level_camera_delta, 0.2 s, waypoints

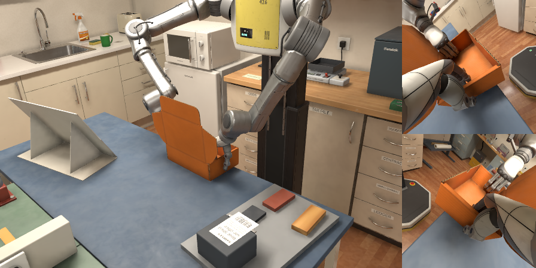R -139 733 1314, -5 100 3, 80 6 -60, 3, tips 17 41 133, 24 61 133, 7 59 135, -11 56 130. L 35 717 1154, 6 100 -6, 72 -9 -69, 32, tips 15 -30 133, 25 -77 136, 6 -78 135, -11 -79 131. Base. Camera 1592, -3 45 89, 100 6 0

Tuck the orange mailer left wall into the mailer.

R499509503501500500497t504531486i498487495m499490495r500497499 L500501499500499500489t500496499i499508499m500506499r500502500 B500500500
